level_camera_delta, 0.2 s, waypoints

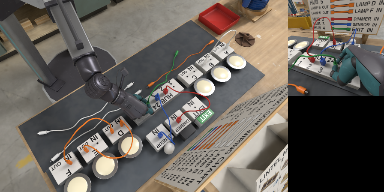R 25 721 364, 46 77 44, 63 6 -77, 0, tips 20 36 104, 19 57 102, 7 32 70, -7 29 64, -17 31 57. Base. Camera 769, 1 87 49, 100 -1 0

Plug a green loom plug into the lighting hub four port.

R501500500500500500500t500501500i500501500m500500501r500500501l501500500 B500500500
